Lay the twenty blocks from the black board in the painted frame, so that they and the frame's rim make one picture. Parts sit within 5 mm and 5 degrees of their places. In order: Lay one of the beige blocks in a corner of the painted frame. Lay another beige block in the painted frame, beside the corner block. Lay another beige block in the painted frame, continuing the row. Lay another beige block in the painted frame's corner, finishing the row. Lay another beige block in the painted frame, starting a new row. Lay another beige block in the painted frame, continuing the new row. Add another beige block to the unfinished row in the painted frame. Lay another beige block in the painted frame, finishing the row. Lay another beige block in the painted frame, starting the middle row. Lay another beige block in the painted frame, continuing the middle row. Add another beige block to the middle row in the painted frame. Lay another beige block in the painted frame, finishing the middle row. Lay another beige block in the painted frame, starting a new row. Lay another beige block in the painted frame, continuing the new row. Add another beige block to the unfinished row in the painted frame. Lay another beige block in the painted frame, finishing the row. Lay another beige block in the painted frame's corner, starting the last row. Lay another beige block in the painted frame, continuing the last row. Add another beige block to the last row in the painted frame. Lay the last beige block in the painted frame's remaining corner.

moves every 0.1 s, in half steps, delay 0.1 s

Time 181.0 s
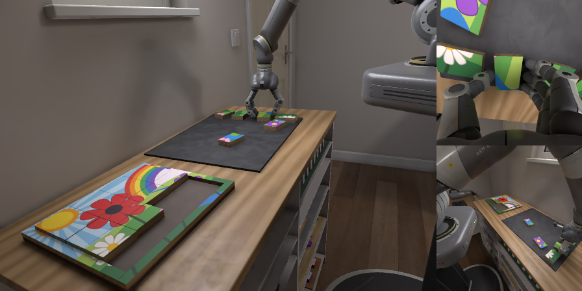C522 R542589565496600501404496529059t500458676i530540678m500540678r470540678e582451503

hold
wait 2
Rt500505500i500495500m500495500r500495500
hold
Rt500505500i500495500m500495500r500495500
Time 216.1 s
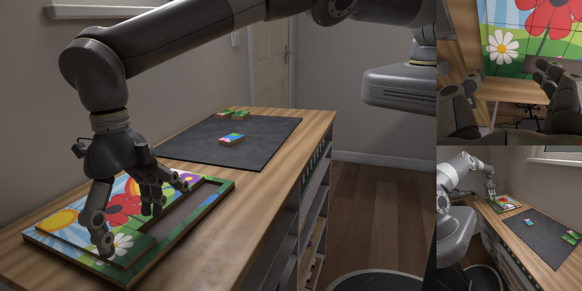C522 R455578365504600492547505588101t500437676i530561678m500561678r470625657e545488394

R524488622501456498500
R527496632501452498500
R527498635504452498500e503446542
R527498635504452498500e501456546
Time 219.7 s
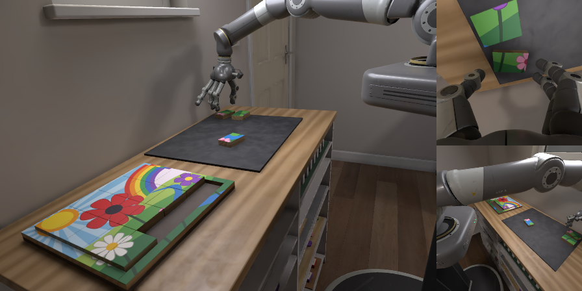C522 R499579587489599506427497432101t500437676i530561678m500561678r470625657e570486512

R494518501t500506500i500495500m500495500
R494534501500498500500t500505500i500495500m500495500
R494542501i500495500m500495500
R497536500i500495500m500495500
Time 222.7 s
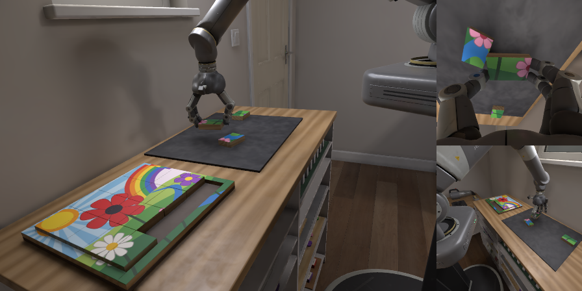C522 R487576508500599514406495534075t500448676i530546678m500547678r470594676e555448460

R484502361498558499500
R482502360500556500500
R480500359500556500500
R482500360500556500500
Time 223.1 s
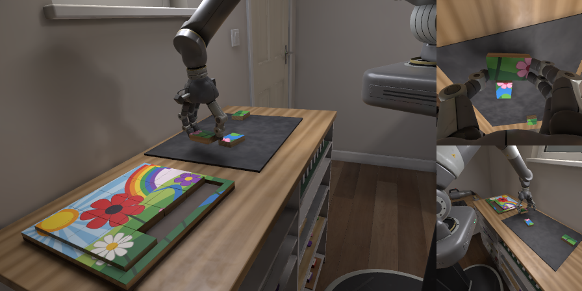C522 R483576477506599512429496571075t500448676i530546678m500547678r470594676e552448439

R482500360498558499500
R481500361498558499500
R480500363500556500500
R482502360499556502500
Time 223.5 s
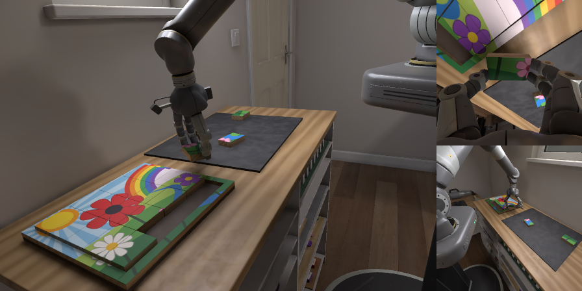C522 R479576446511599508467496594075t500448676i530546678m500547678r470594676e551452421

R484502361499556502500e503532425
R484502361499556502500
R481504361499556502500
R481508364500556500500
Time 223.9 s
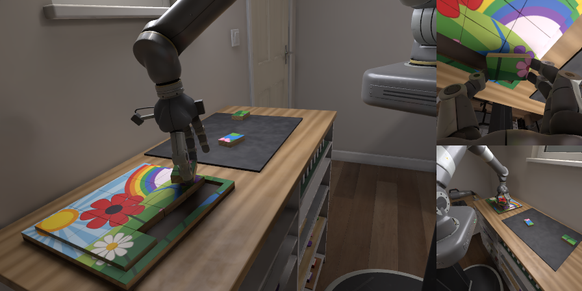C522 R475577414512599503510496599075t500448676i530546678m500547678r470594676e552459405

R484514381500548500500
R489516404499538502500
R494514438497526500500
R496512472497512500500
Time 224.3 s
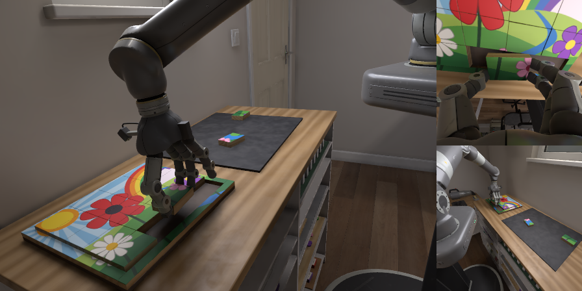C522 R471579390513599499543495590075t500448676i530546678m500547678r470594676e552469393

R498508493499504502500
R500504500
R500500503499500502500
R500500503
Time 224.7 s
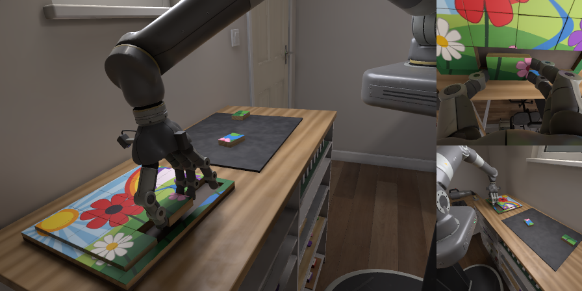C522 R471581383512599498551496586075t500448676i530546678m500547678r470594676e552471392

hold
hold
hold
R500504503500502500500
R499508504
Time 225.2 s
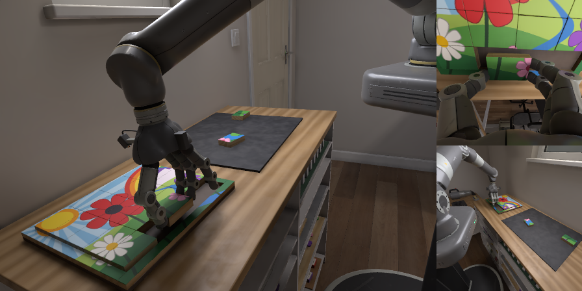C522 R471582384512599497551496586075t500448676i530546678m500547678r470594676e552471392

R498512503500502500500
R499514502
R498510503
R494504505
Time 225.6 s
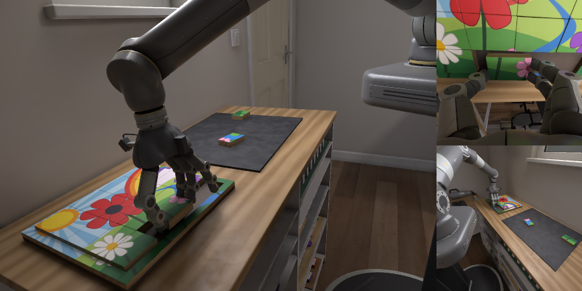C522 R470584384512599497552496585075t500448676i530546678m500547678r470594676e551472392

hold
R496502502
R497508500
R500516500
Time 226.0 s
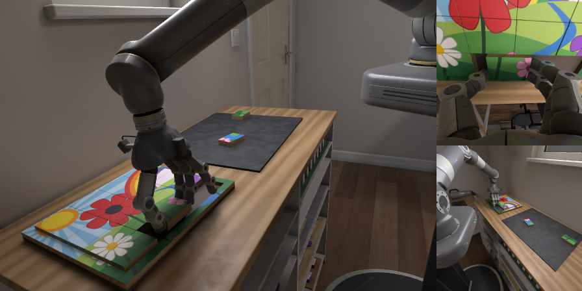C522 R469585385512599497552496585075t500448676i530546678m500547678r470594676e550474393

R500518500
R502512501
hold
hold
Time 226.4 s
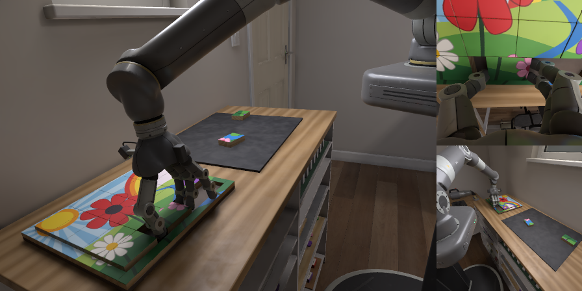C522 R469588385512599497552496585075t500448676i530546678m500547678r470594676e549476393

R500500500
hold
Rt500520498i500484498m500484498
R500500503497500500500t500507500i500495500m500494500
R500498503495500504500t500499500i500501500m500501500
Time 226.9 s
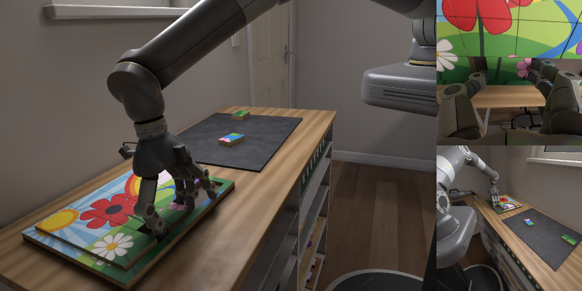C522 R469588385512599497552496585076t500448676i530546678m500547678r470594676e549476393

R500496503494500505500t500498500i500502500m500502500
R502492501491502506500t500497500i500503500m500503500
R500488503487502508500t500496500i500504500m500504500
R502484504482502511500t500496500i500506500m500506500r500513493
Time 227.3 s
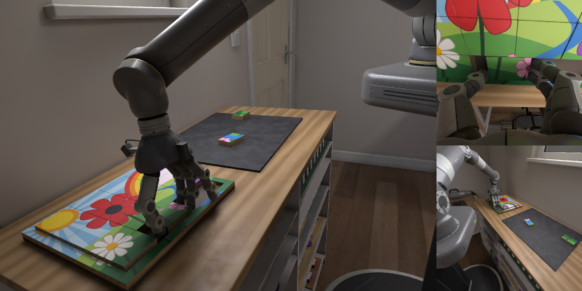C522 R469588385509599492553502585081t500445676i530549678m500549678r470594676e550472394

R502488501486500509500t500499500m500504500r500522488
R498494496492500504500t500501500
R491498486r500513492
R485500476r500510492
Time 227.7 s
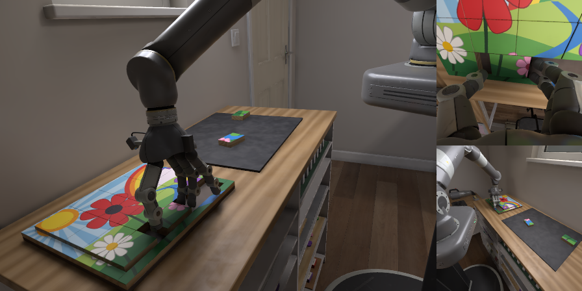C522 R469585385503598482553514584088t500442676i530554678m500554678r470613666e551465398

R484500471r500508493
R484500471r500506495
R490500480
R494498491
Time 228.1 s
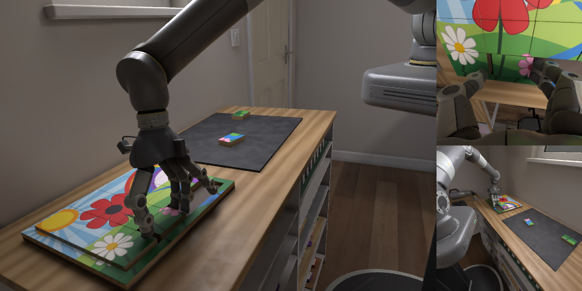C522 R466585379503598482553513584088t500443676i530555678m500554678r470623658e550469397

hold
R500500500
hold
hold
R500494500t500496500i500504500m500505500
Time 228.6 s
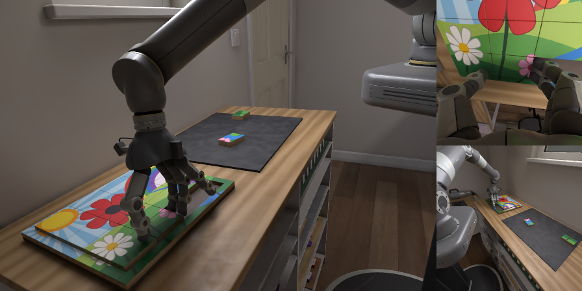C522 R465585378503598482553514584088t500443676i530555678m500554678r470625657e550470396

R500488500t500493500i500507500m500507500
R500474503
R504462511m500504500
R514460535503502500500
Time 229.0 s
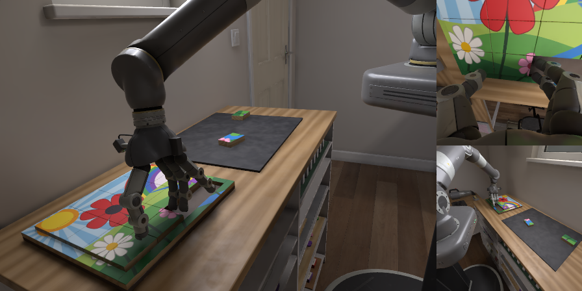C522 R465583378503598482553514584098t500438676i530560678m500560678r470625657e550469397

R524468565504502498500m500501500
R533480594504504498500
R541492620504504498500
R546498629505504496500e509460534
